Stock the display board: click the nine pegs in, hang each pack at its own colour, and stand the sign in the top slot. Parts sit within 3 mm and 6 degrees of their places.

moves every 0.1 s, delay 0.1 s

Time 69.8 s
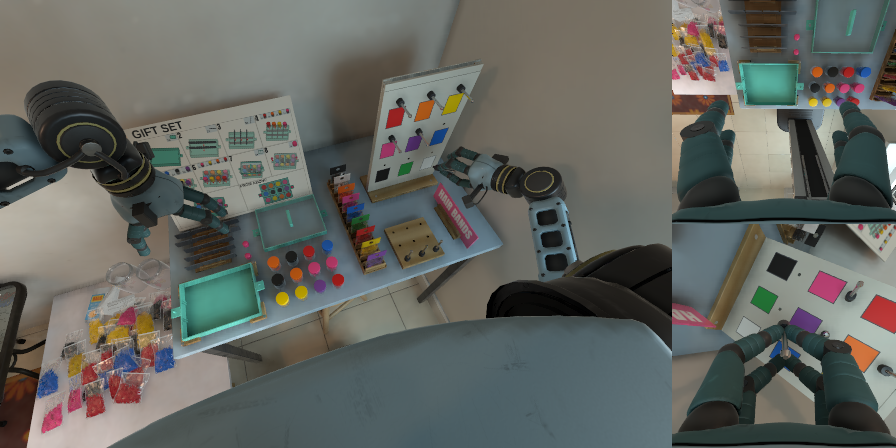C560 R577630374450543575446417511000t519493630i519508631m481506630r481496630e590610257 L438603310500600500595500531112t519566631i519434631m481434631r481566631e385550255

R519485532522520521500
R512489530518517517500
R505493523512512512500
R501496516507508507500
R500498509t499518490i500471481m500475483r500527482
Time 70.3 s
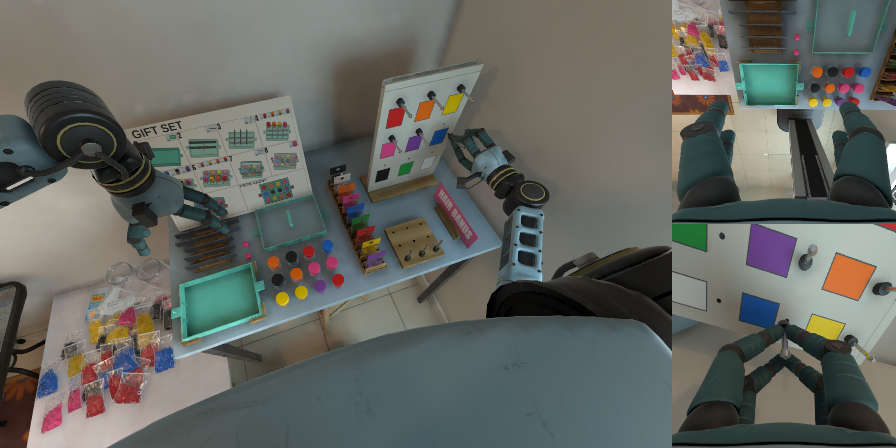C560 R585623387464506593471404495000t519493630i519508631m481506630r481496630e574616266 L438603310500600500595500531112t519566631i519434631m481434631r481566631e385550255

Rt499512494i500479488m500483490r500519489
Rt500508497i500484493m500488494r500513493
hold
hold
R498499500t500509496
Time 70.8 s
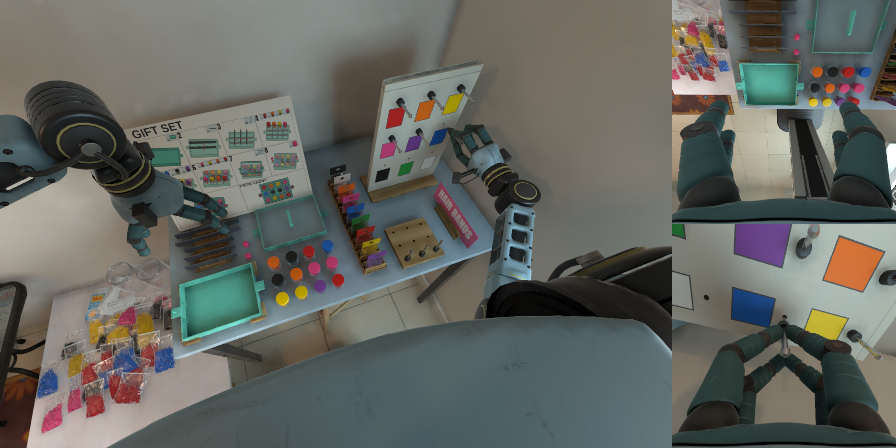C560 R586623390468500595475403492000t519492631i519508631m481507630r481496630e572616268 L438603310500600500595500531112t519566631i519434631m481434631r481566631e385550255

R497499502
R496499505
R496499507
R496498509
R496499509
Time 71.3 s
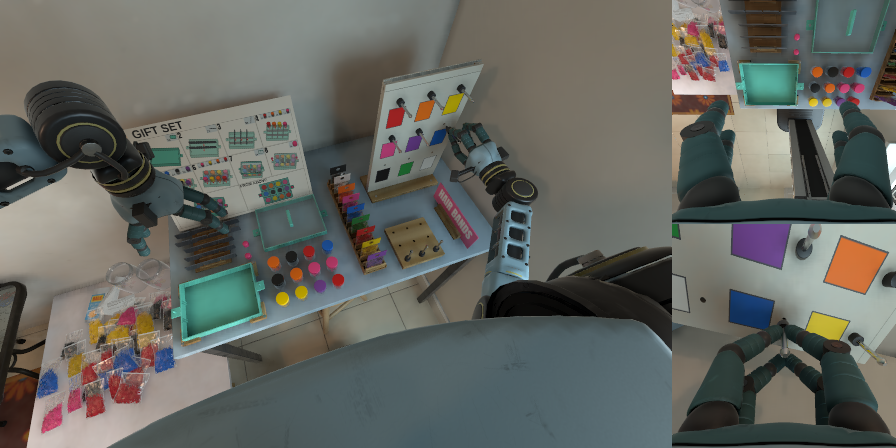C560 R585623392469500595475403492000t519492631i519508632m481507630r481496630e572616270 L438603310500600500595500531112t519566631i519434631m481434631r481566631e385550255

R495499510
R495500512
R494500514t500510495i500483491m500486493r500515492
R493501516t500512494i500480489m500483491r500518490
R494501516t500514494i500477487m500480489r500520488
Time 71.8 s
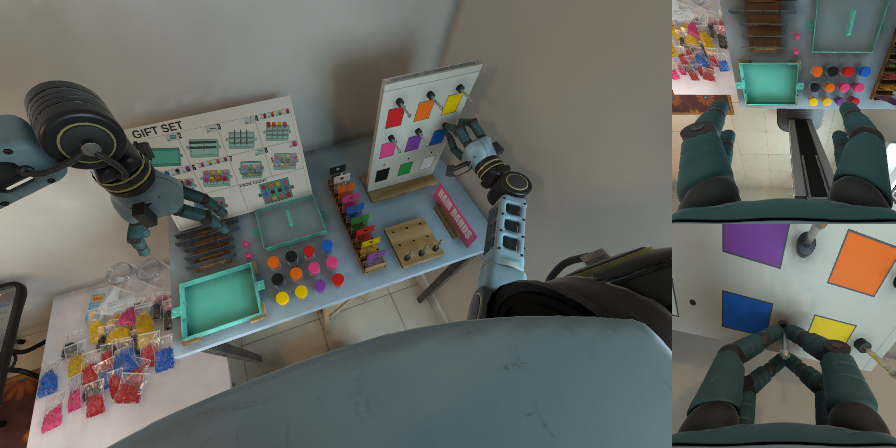C560 R583623396468500595475403492000t519492631i519508631m481507630r481496630e571615274 L438603310500600500595500531112t519566631i519434631m481434631r481566631e385550255

Rt500517492i500475486m500477487r500523486
R498500506t500519491i500472483m500475484r500526483
R500500501t500520490i500470481m500473482r500528481
R501499498t500520489
R501499496
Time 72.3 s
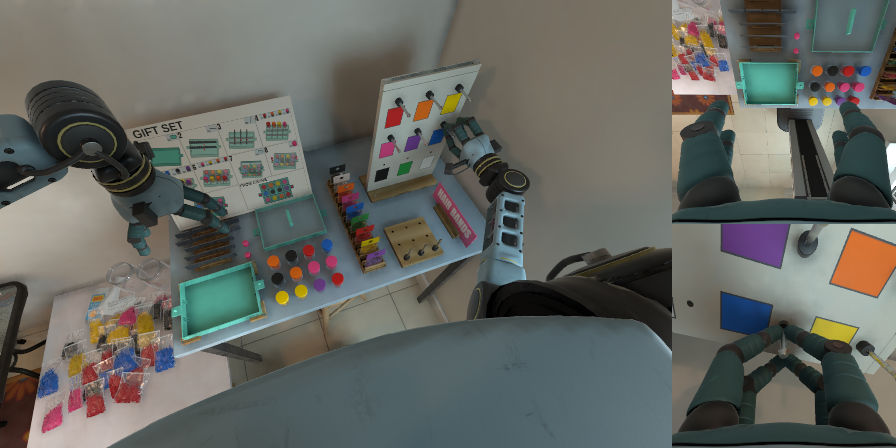C560 R582623398468501595475403492000t519492630i519507630m481506630r481496630e571615276 L438603311500600500595500531112t519566631i519434631m481434631r481566631e385550256

R500499496
R500499496
hold
hold
Rt500515492i500476486m500479487r500522486
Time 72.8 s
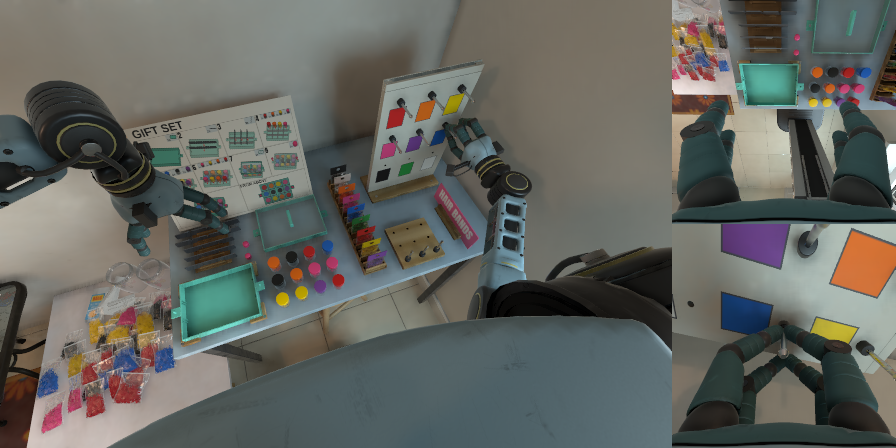C560 R583623396469501595475403492000t519492630i519507631m481506630r481496630e571615273 L438603310500600500595500531112t519566631i519434631m481434631r481566631e385550254

Rt500505497i500492496m500492496r500508496
Rt500499500i500501500m500501500r500499500
Rt500497500i500503500m500503500r500497500
Rt500496500i500505500m500505500r500495500
Rt500493500i500507500m500506500r500491500
Rt500495500i500505500m500506500r500491500
hold
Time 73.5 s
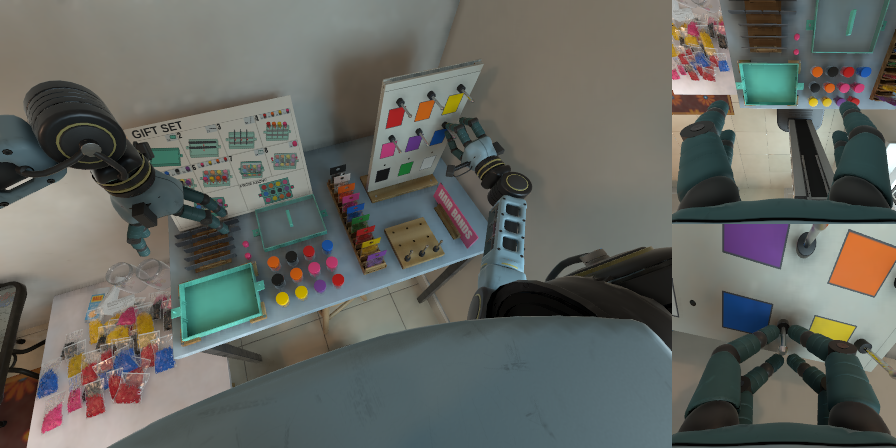C560 R583622396469500595475403492010t519487630i519513631m481512630r481491631e571616273 L438603310500600500595500531112t519566631i519434631m481434631r481566631e385550255

R500499499
R501499496
R503499491
R505499482500499499500
R508500473498497498500
